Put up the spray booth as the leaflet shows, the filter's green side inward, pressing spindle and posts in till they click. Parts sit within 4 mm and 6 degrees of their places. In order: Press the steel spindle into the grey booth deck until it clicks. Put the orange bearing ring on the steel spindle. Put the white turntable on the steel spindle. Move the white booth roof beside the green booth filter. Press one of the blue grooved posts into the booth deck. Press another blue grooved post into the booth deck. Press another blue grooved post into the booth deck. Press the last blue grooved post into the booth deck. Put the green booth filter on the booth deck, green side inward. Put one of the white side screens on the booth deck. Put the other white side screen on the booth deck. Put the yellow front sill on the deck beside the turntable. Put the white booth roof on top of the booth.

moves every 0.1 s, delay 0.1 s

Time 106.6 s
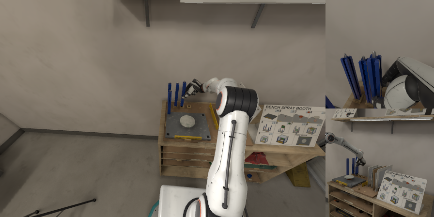C544 R548654448444582508512498599006t521548676i522585678m509564589r486560580l469559572e560562318

R480499454
R480499453
R479499453
R479499453
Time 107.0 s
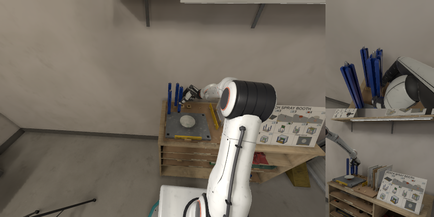C544 R539654429444582509513498599006t521548676i522585678m509564589r486560580l469559572e555550305

R479499452
R479500453
R479501453
R479502453
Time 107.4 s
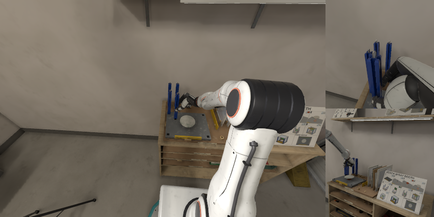C544 R531653412444582509513498599006t521548676i522585678m509564589r486560580l469559572e551541291

R480502455
R482503458
R484504464
R487504471
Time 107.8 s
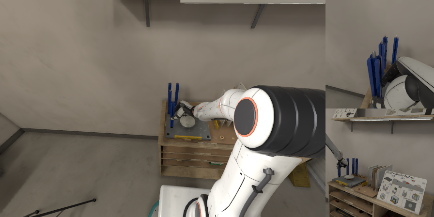C544 R521655390444582509512498599006t521548676i522585678m509564589r486560580l469559572e547535277

R490503477t506536486r500501499
R494501484
R496500490
hold
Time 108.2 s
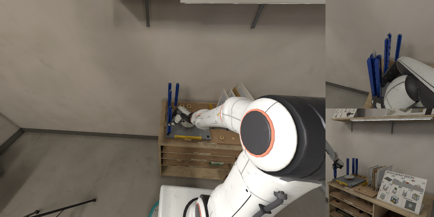C544 R517656380443582508512498599006t522547676i522585678m509564589r486561579l469559572e545534270

R500500499
hold
hold
hold
